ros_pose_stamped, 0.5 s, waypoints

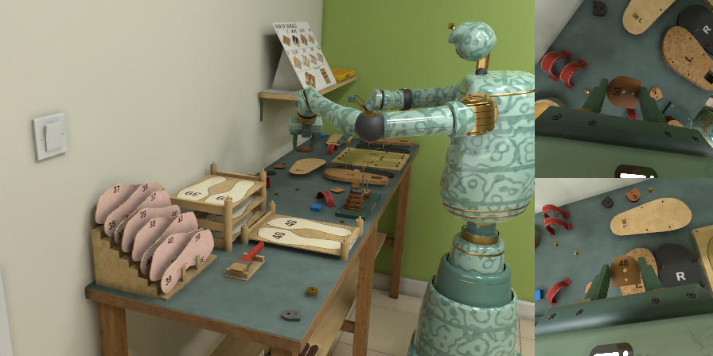R 533 -59 169, 62 0 -78, 0 -100 0, 47. L 631 135 172, 18 -40 -90, -91 -42 0, 52. Base. Camera 45 1951 645, 35 -89 -30, -93 -38 2
right_pose: {position: {x: 0.5335, y: -0.0587, z: 0.1689}, orientation: {x: -0.944, y: 0.000, z: -0.329, w: 0.002}}
right_gripper: {position: 0.0470}
left_pose: {position: {x: 0.6314, y: 0.1350, z: 0.1719}, orientation: {x: 0.820, y: -0.526, z: 0.190, w: 0.123}}
left_gripper: {position: 0.0518}
base: {forward: 0.0000, left: 0.0000, turn_left: 0.000}

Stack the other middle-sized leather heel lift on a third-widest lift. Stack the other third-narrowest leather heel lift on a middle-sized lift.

right_pose: {position: {x: 0.5336, y: -0.0587, z: 0.1689}, orientation: {x: -0.944, y: 0.000, z: -0.329, w: 0.002}}
right_gripper: {position: 0.0370}
left_pose: {position: {x: 0.4500, y: 0.1300, z: 0.1525}, orientation: {x: 0.716, y: -0.661, z: 0.163, w: 0.154}}
left_gripper: {position: 0.0417}
base: {forward: 0.0002, left: -0.0001, turn_left: 0.000}
